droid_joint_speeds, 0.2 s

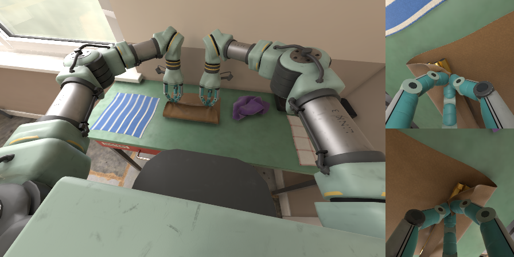R joints 94 -1 -104 53 -105 110 21, 549 17 802, -22 -2 -98, -97 7 21, 0, tips 0 -6 147, 10 3 147, -5 3 146. L joints 88 27 -88 73 -127 123 10, 547 181 801, -21 2 -98, 97 11 -21, 0, tips 0 6 147, 10 -4 146, -5 -3 147. Torso joints 224. Base. Head 10 56. Camera 97 13 1247, 55 10 -83, 17 -99 0

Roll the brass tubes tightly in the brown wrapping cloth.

[-0.15, -0.14, -0.09, -0.42, 0.04, 0.06, -0.32, 0.69, 0.000, 0.000, 0.000, 0.000, 0.000, 0.000, 0.000, 0.000, 0.000, -0.08, -0.12, -0.08, -0.31, 0.04, -0.04, -0.17, 0.70, 0.000, 0.000, 0.000, 0.000, 0.000, 0.000, 0.000, 0.000, 0.000, 0.000, 0.000, 0.000, 0.00, 0.00, 0.00]
